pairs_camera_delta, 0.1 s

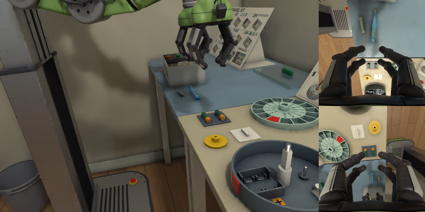R 133 -115 590, 11 90 42, -99 13 -3, 30, tips 19 -23 147, 18 23 147, -18 23 146, -18 -23 147. L 119 -180 796, 10 91 41, 99 -14 8, 32, tips 18 24 147, 18 -24 147, -18 -24 147, -18 23 147. Base. Camera 1147, -11 -90 -41

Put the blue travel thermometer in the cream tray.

R: position x=+0 y=+1 z=-5 rotation rx=-0.6 ry=+0.1 rz=+0.0 grip=+1 thumb thumb_x=+0 thumb_y=+0 thumb_z=+0 index index_x=+0 index_y=+0 index_z=+0 middle middle_x=+0 middle_y=+0 middle_z=+0 ring ring_x=+0 ring_y=-1 ring_z=+0 | L: position x=+9 y=+48 z=+2 rotation rx=-0.6 ry=+1.1 rz=+0.0 grip=+1 thumb thumb_x=+0 thumb_y=+0 thumb_z=+0 index index_x=+0 index_y=+0 index_z=+0 middle middle_x=+0 middle_y=+0 middle_z=+0 ring ring_x=+0 ring_y=+1 ring_z=+0 | base forward=+0 left=+0 turn_left=+0.0
